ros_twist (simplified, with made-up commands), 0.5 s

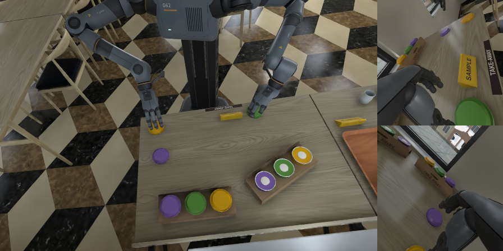R 486 -68 133, 13 2 -99, 87 48 12, 96, tips 16 -13 122, 29 105 124, 6 107 125, -18 107 121. L 320 379 75, 3 -1 -100, -83 56 -3, 70, tips 17 -4 123, 27 -89 125, 6 -90 125, -13 -40 67. Base. Camera 956 296 881, -50 -23 -83, -25 96 -11

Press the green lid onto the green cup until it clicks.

right_twist: {linear: {x: 0.000, y: 0.000, z: 0.000}, angular: {x: 0.00, y: 0.00, z: 0.00}}
right_gripper: {position: 0.096}
right_thumb: {thumb_x: 0.000, thumb_y: 0.000, thumb_z: 0.000}
right_index: {index_x: 0.000, index_y: 0.000, index_z: 0.000}
right_middle: {middle_x: 0.000, middle_y: 0.000, middle_z: 0.000}
right_ring: {ring_x: 0.000, ring_y: 0.000, ring_z: 0.000}
left_twist: {linear: {x: -0.066, y: -0.011, z: -0.057}, angular: {x: 0.01, y: 0.00, z: -0.10}}
left_gripper: {position: 0.070}
left_thumb: {thumb_x: 0.000, thumb_y: 0.000, thumb_z: 0.000}
left_index: {index_x: 0.000, index_y: 0.000, index_z: 0.000}
left_middle: {middle_x: 0.000, middle_y: 0.000, middle_z: 0.000}
left_ring: {ring_x: 0.000, ring_y: 0.000, ring_z: 0.000}
cmd_vel: {linear: {x: 0.000, y: 0.000}, angular: {z: 0.000}}
